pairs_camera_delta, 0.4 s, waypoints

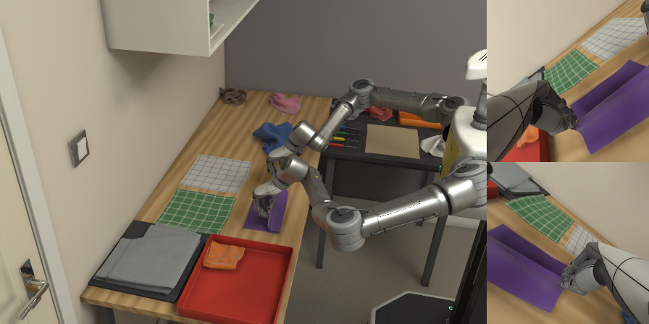R 139 63 1999, 8 86 51, -97 -6 25, 0, tips 18 48 134, 25 58 137, 6 53 136, -11 51 131. L 84 180 1809, 8 86 51, 97 6 -25, 0, tips 18 -46 134, 25 -53 135, 7 -53 136, -11 -51 132. Base. Camera 1195, 0 -85 -53

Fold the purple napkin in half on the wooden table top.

R: position x=-5 y=-25 z=-13 rotation rx=+0.0 ry=+0.4 rz=-0.6 thumb thumb_x=+4 thumb_y=+29 thumb_z=-14 index index_x=-4 index_y=-22 index_z=-10 middle middle_x=+0 middle_y=-10 middle_z=-5 ring ring_x=+0 ring_y=+1 ring_z=+0 | L: position x=-1 y=-24 z=-14 rotation rx=-0.5 ry=+0.4 rz=-0.7 thumb thumb_x=+3 thumb_y=-28 thumb_z=-13 index index_x=-5 index_y=+17 index_z=-8 middle middle_x=-1 middle_y=+10 middle_z=-5 ring ring_x=+0 ring_y=+0 ring_z=+0 | base forward=+0 left=+0 turn_left=+0.0
